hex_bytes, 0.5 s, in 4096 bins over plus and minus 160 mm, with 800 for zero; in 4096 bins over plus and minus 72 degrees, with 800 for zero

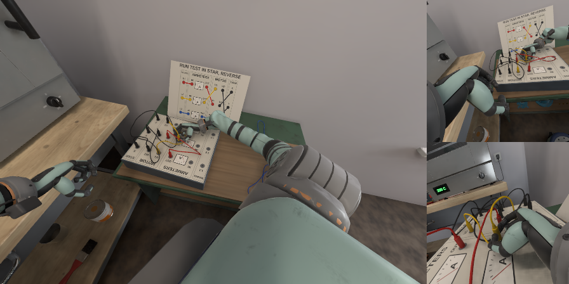R -104 513 399, -51 44 -74, -84 -7 53, 1, tips 16 29 89, 16 47 91, 5 38 53. L -262 384 144, 46 88 11, 24 0 -97, 11, tips 14 -22 90, 14 -57 92, 6 -36 62. Base. Head -46 46. Camera 609, 9 79 61, 99 -11 0

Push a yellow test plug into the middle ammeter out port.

7E87FD80B800800800FFF80080C7F27FF7FC80E800800800800800800800800800DC0800800800800800800800800800800800800800800
